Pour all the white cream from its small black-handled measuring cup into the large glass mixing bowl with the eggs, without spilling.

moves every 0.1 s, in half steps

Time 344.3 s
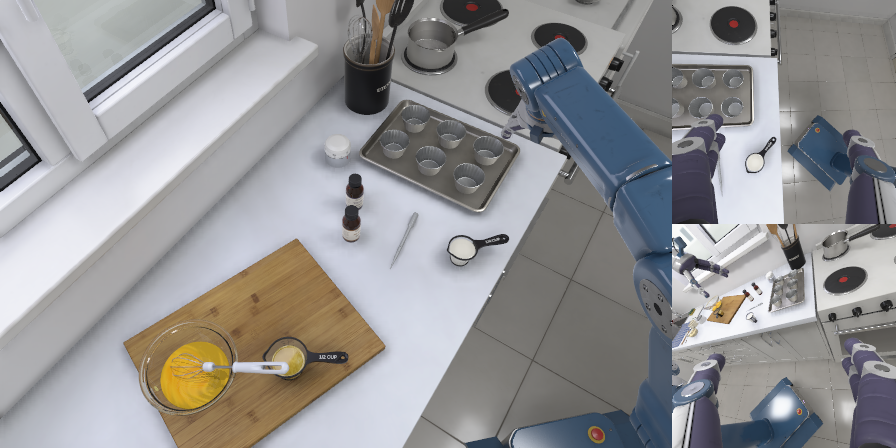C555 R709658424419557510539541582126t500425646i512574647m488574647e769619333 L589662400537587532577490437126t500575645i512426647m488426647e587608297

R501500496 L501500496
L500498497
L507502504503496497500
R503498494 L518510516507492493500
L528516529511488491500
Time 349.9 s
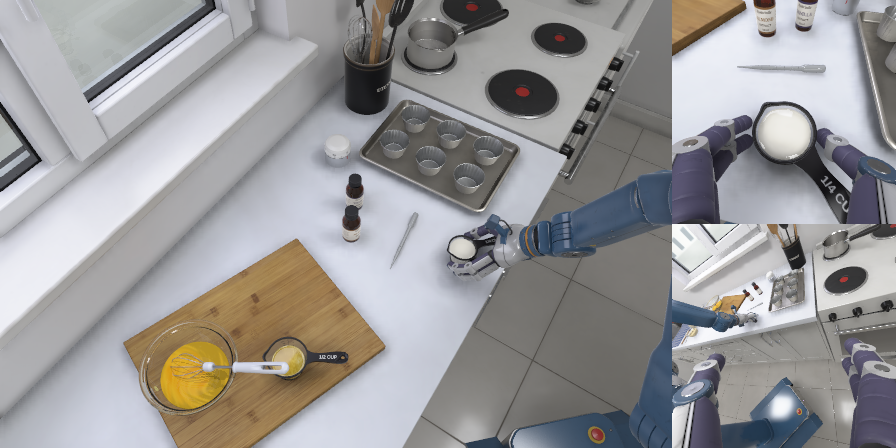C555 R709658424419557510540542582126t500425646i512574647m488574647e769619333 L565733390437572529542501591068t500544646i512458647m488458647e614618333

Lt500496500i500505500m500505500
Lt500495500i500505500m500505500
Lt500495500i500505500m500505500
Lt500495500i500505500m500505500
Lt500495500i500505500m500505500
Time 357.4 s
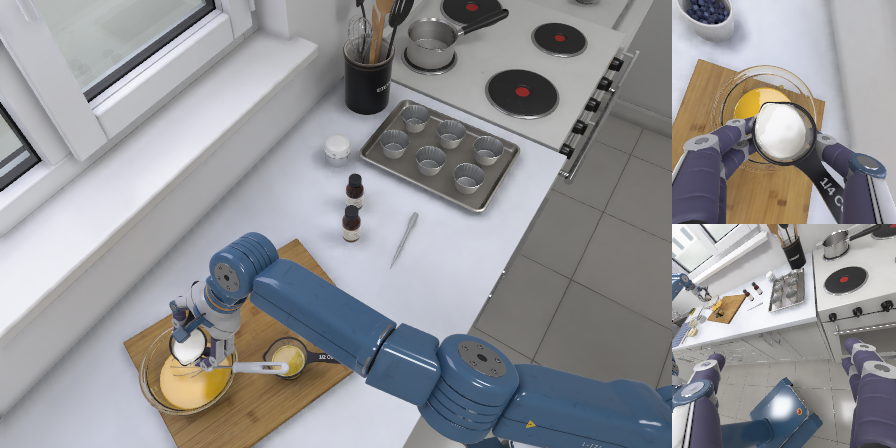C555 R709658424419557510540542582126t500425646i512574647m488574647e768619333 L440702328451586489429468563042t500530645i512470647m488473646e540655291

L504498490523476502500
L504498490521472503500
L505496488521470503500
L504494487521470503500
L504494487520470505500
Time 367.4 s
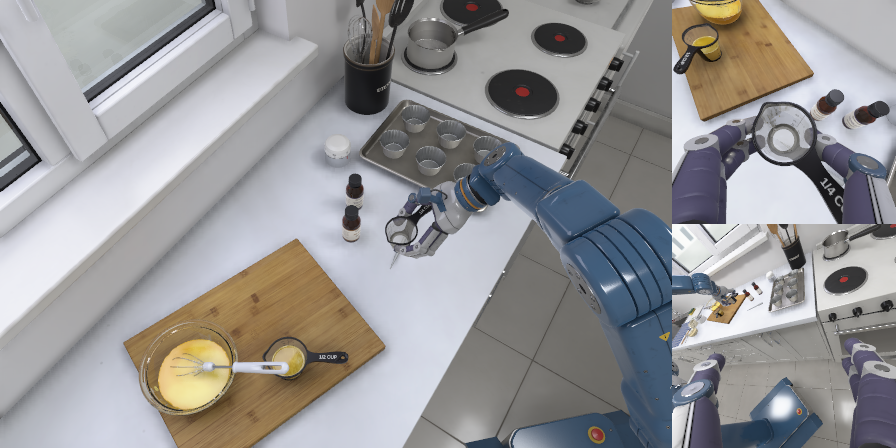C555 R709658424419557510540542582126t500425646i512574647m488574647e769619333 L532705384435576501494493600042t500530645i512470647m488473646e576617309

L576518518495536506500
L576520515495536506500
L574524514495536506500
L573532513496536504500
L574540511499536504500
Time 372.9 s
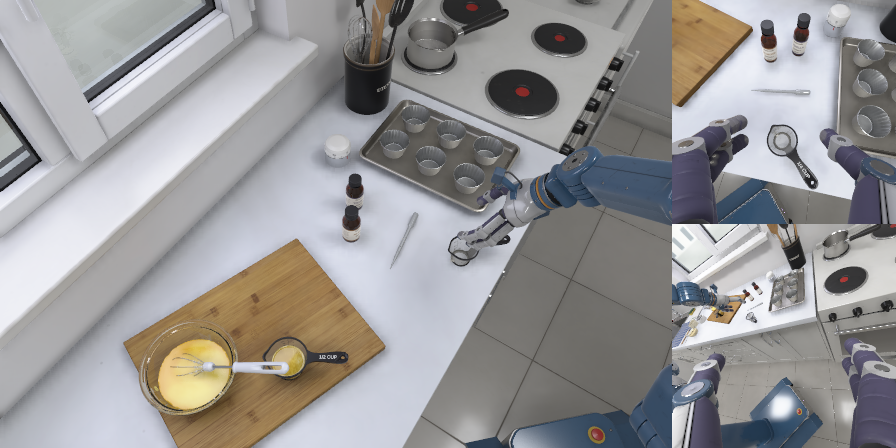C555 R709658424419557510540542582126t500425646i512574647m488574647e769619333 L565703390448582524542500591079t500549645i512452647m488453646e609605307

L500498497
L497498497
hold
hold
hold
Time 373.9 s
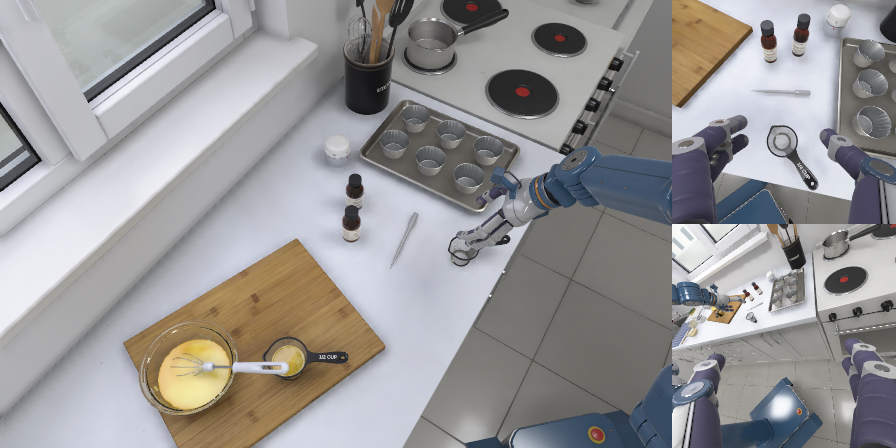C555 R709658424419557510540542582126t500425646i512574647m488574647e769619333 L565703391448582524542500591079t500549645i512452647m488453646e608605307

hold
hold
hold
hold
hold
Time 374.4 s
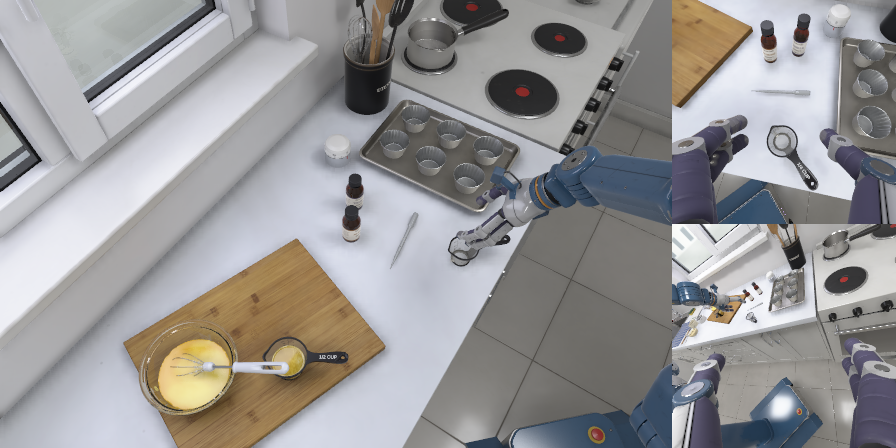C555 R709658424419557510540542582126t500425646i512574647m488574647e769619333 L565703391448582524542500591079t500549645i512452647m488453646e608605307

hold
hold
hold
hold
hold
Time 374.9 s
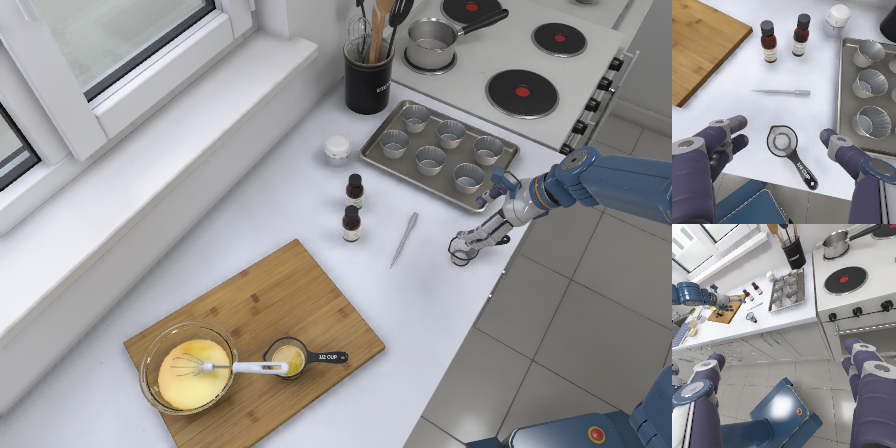C555 R709658424419557510540542582126t500425646i512574647m488574647e769619333 L565703391448582524542500591079t500549645i512452647m488453646e608605307

hold
hold
hold
hold
hold
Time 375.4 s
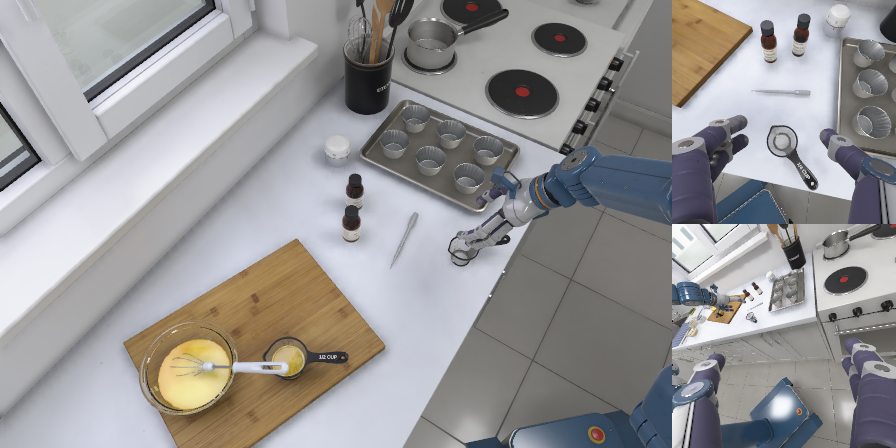C555 R709658424419557510540542582126t500425646i512574647m488574647e769619333 L565703391448582524542500591079t500549645i512452647m488453646e608605307

hold
hold
hold
hold
hold
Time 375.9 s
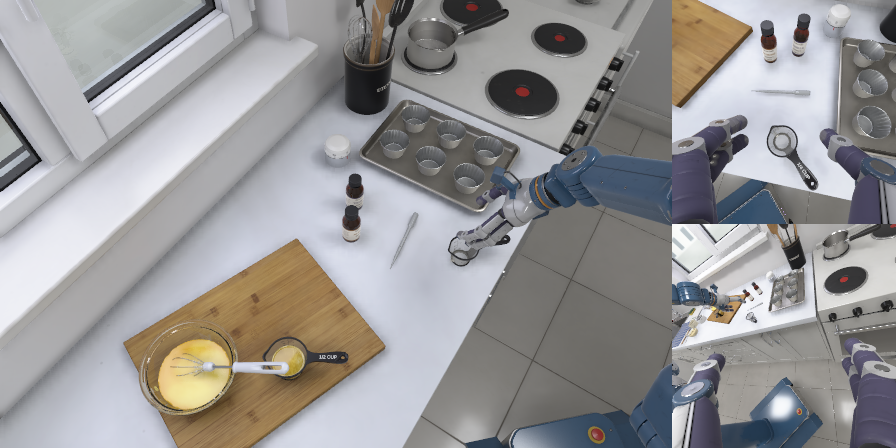C555 R709658424419557510540542582126t500425646i512574647m488574647e769619333 L565703391448582524542500591079t500549645i512452647m488453646e608605307

hold
hold
hold
hold
hold
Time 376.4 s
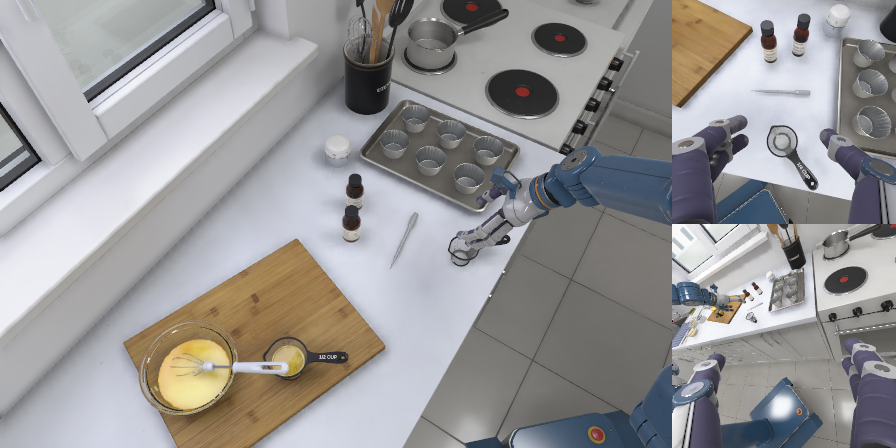C555 R709658424419557510540542582126t500425646i512574647m488574647e769619333 L565703391448582524542500591079t500549645i512452647m488453646e608605307

hold
hold
hold
hold
hold
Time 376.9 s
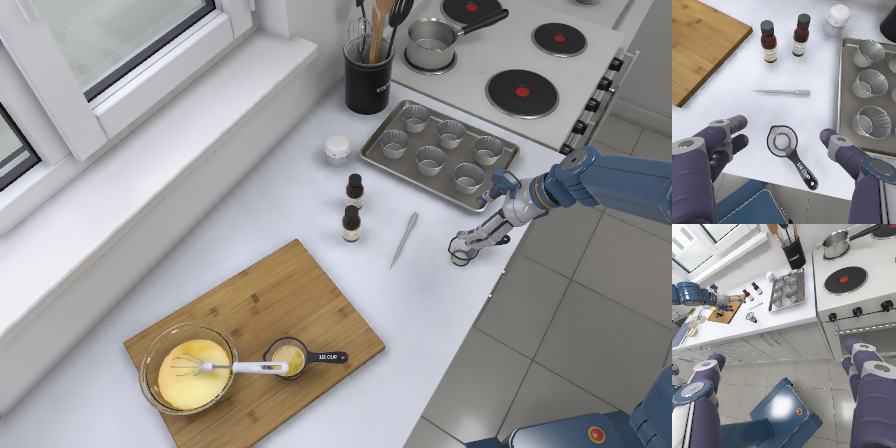C555 R709658424419557510540542582126t500425646i512574647m488574647e769619333 L565703391448582524542500591079t500549645i512452647m488453646e608605307

hold
hold
hold
hold
hold
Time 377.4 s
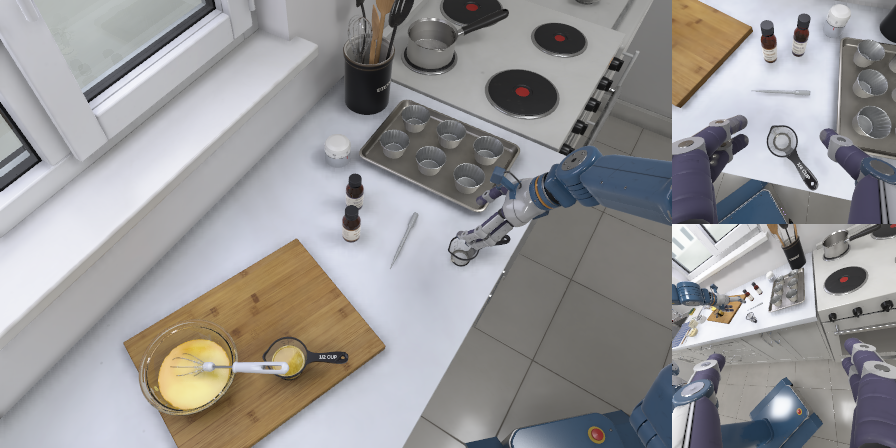C555 R709658424419557510540542582126t500425646i512574647m488574647e769619333 L565703391448582524542500591079t500549645i512452647m488453646e608605307

hold
hold
hold
hold
hold
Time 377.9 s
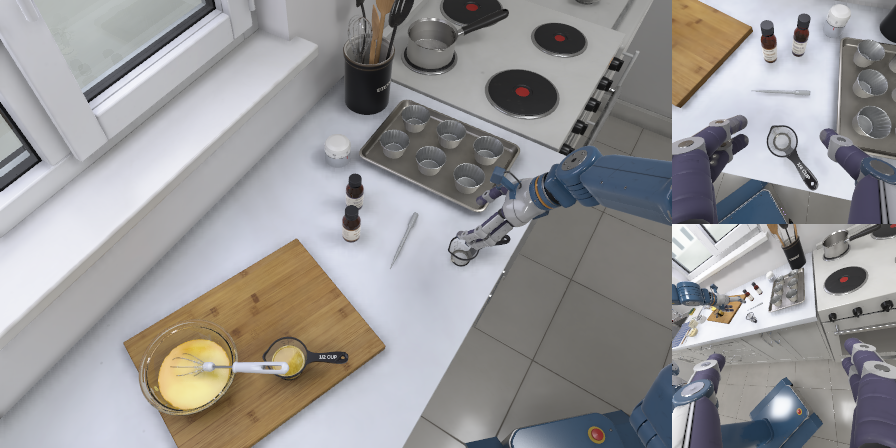C555 R709658424419557510540542582126t500425646i512574647m488574647e769619333 L565703391448582524542500591079t500549645i512452647m488453646e608605307

hold
hold
hold
hold
hold
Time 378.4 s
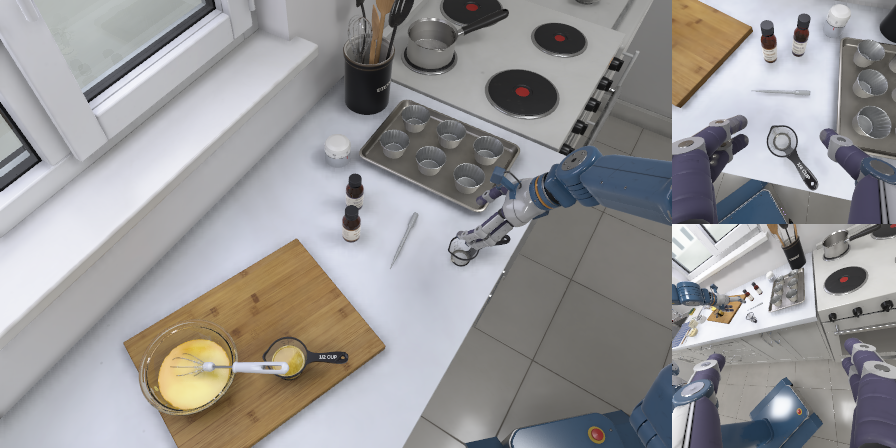C555 R709658424419557510540542582126t500425646i512574647m488574647e769619333 L565703391448582524542500591079t500549645i512452647m488453646e608605307

hold
hold
hold
hold
hold
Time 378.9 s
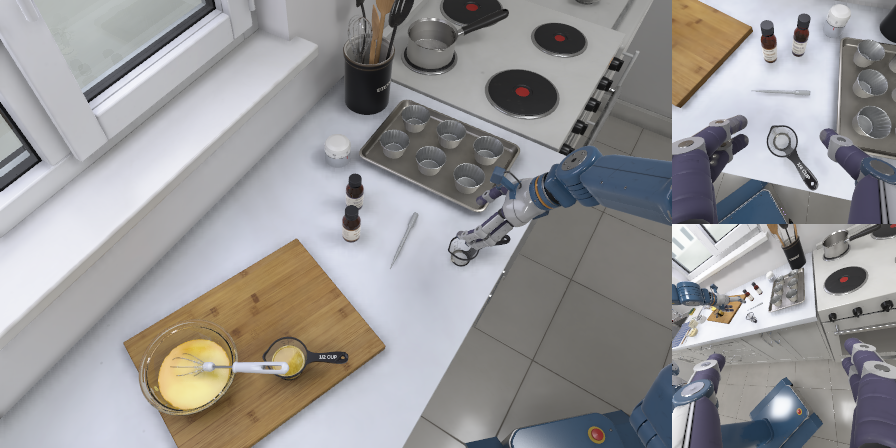C555 R709658424419557510540542582126t500425646i512574647m488574647e769619333 L565703391448582524542500591079t500549645i512452647m488453646e608605307

hold
hold
hold
hold
hold
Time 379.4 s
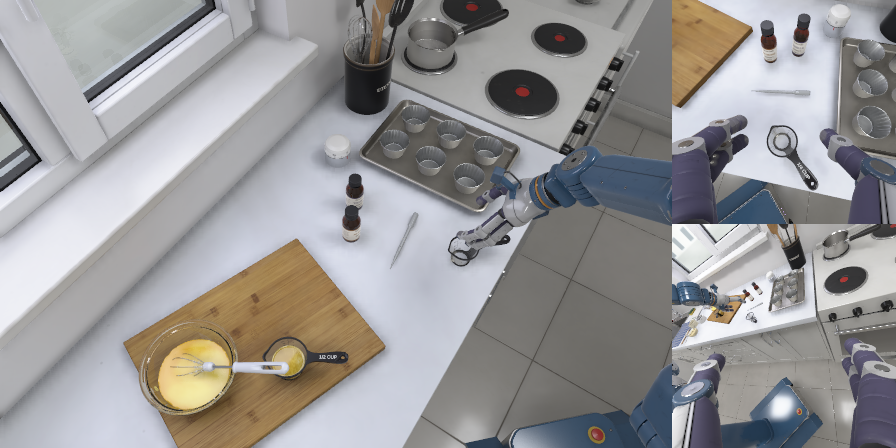C555 R709658424419557510540542582126t500425646i512574647m488574647e769619333 L565703391448582524542500591079t500549645i512452647m488453646e608605307

hold
hold
hold
hold
hold
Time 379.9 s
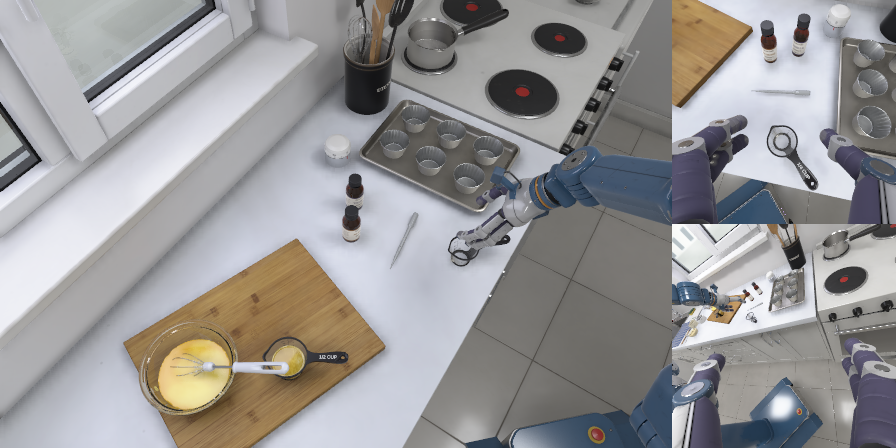C555 R709658424419557510540542582126t500425646i512574647m488574647e769619333 L565703391448582524542500591079t500549645i512452647m488453646e608605307

hold
hold
hold
hold
hold
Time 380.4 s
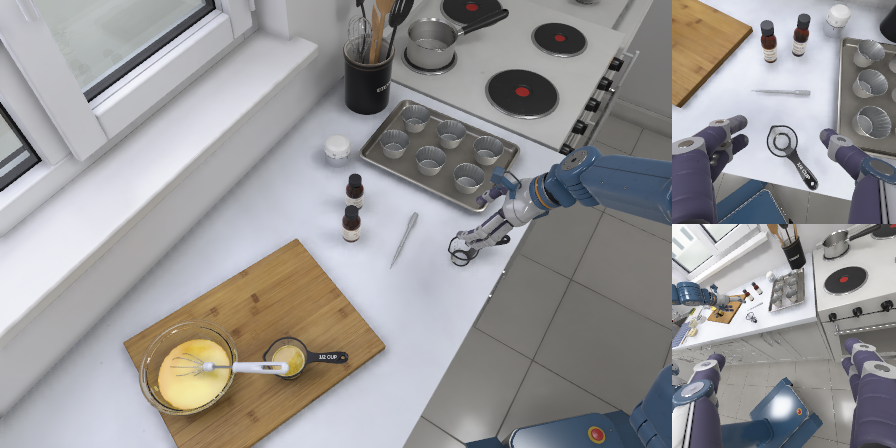C555 R709658424419557510540542582126t500425646i512574647m488574647e769619333 L565703391448582524542500591079t500549645i512452647m488453646e608605307

hold
hold
hold
hold
hold
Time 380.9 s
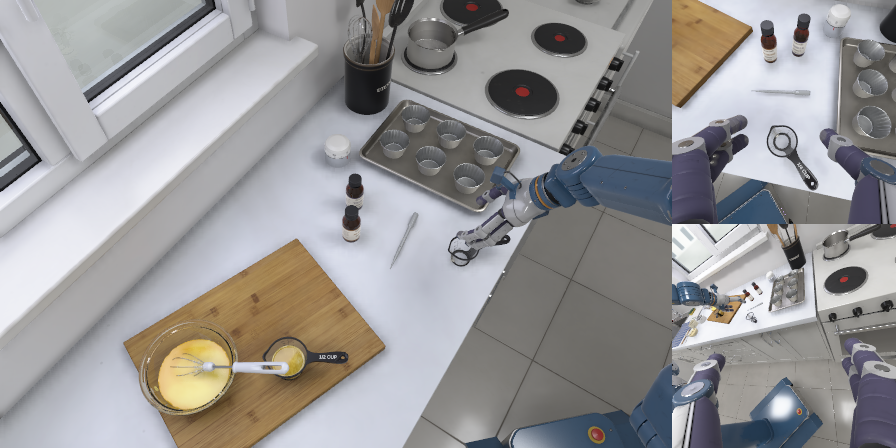C555 R709658424419557510540542582126t500425646i512574647m488574647e769619333 L565703391448582524542500591079t500549645i512452647m488453646e608605307

hold
hold
hold
hold
hold
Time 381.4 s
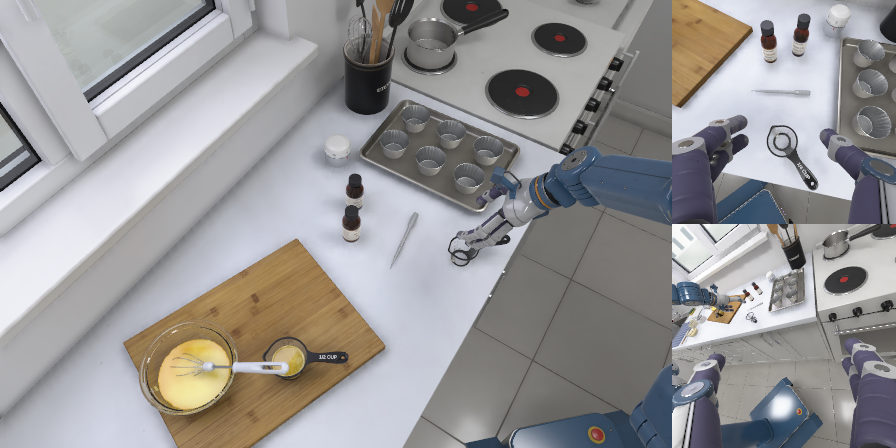C555 R709658424419557510540542582126t500425646i512574647m488574647e769619333 L565703391448582524542500591079t500549645i512452647m488453646e608605307

hold
hold
hold
hold
hold
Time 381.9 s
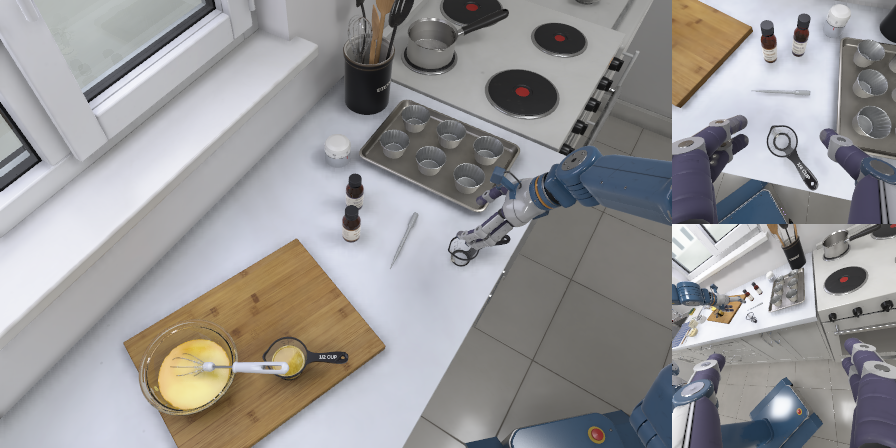C555 R709658424419557510540542582126t500425646i512574647m488574647e769619333 L565703391448582524542500591079t500549645i512452647m488453646e608605307

hold
hold
hold
hold
hold
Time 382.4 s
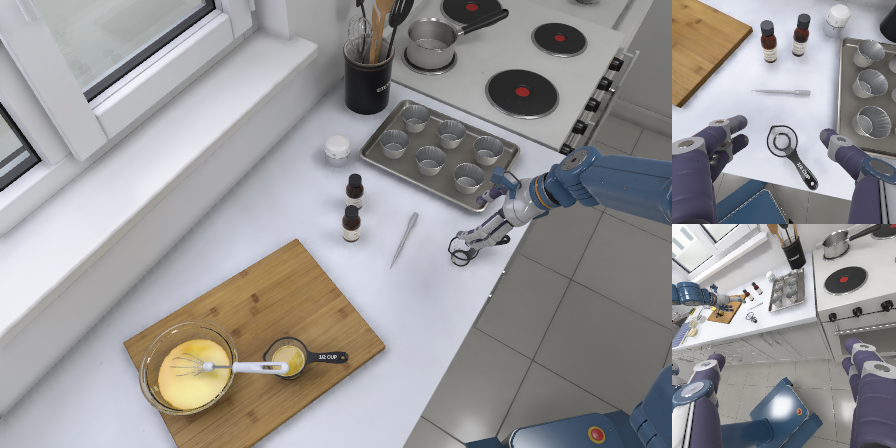C555 R709658424419557510540542582126t500425646i512574647m488574647e769619333 L565703391448582524542500591079t500549645i512452647m488453646e608605307

hold
hold
hold
hold
hold
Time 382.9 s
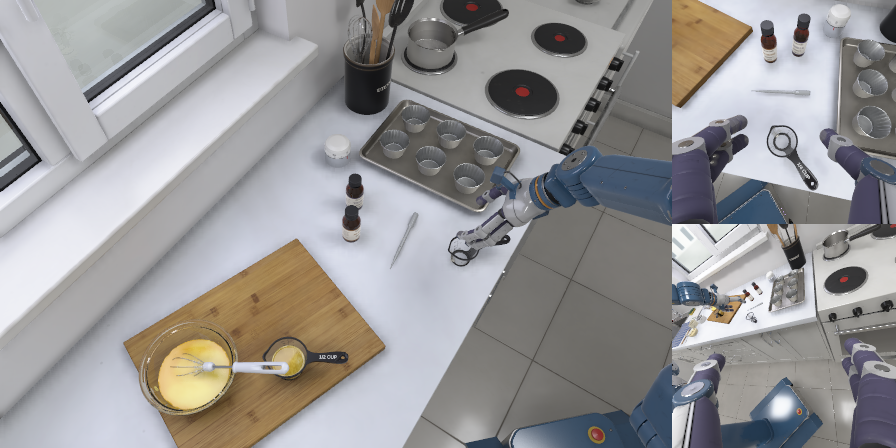C555 R709658424419557510540542582126t500425646i512574647m488574647e769619333 L565703391448582524542500591079t500549645i512452647m488453646e608605307

hold
hold
hold
hold
hold
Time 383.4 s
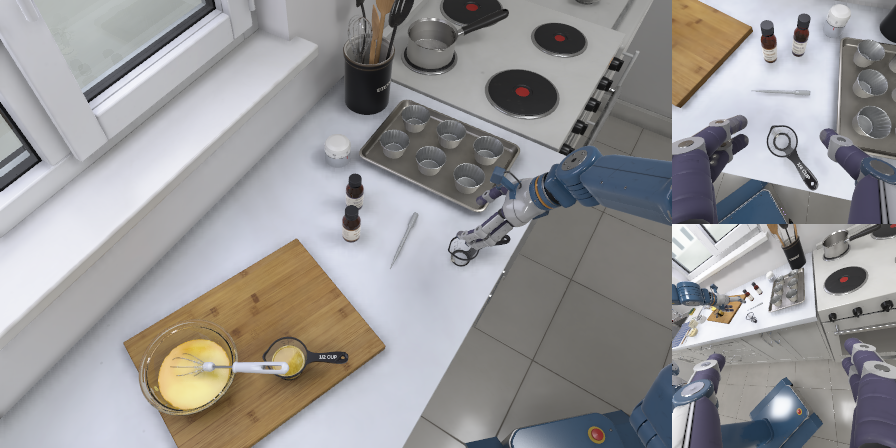C555 R709658424419557510540542582126t500425646i512574647m488574647e769619333 L565703391448582524542500591079t500549645i512452647m488453646e608605307

hold
hold
hold
hold
hold
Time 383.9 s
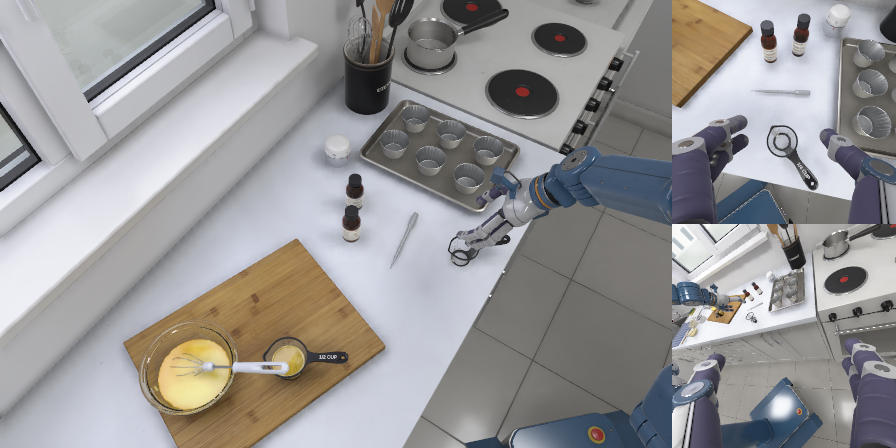C555 R709658424419557510540542582126t500425646i512574647m488574647e769619333 L565703391448582524542500591079t500549645i512452647m488453646e608605307

hold
hold
hold
hold
hold
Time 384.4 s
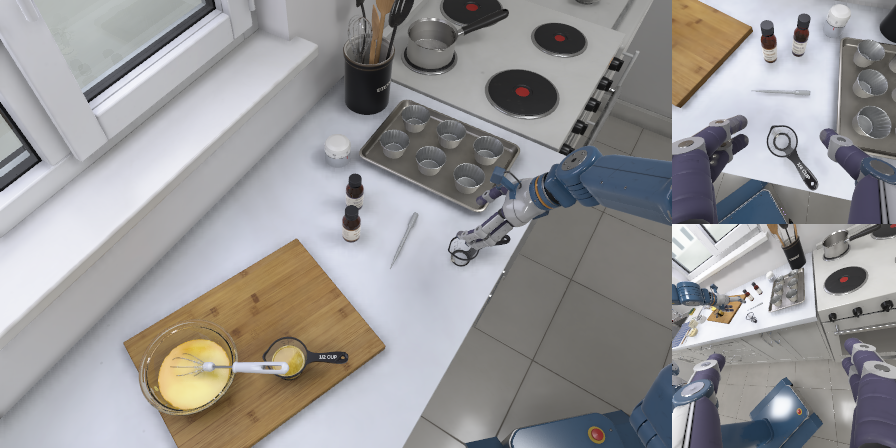C555 R709658424419557510540542582126t500425646i512574647m488574647e769619333 L565703391448582524542500591079t500549645i512452647m488453646e608605307

done
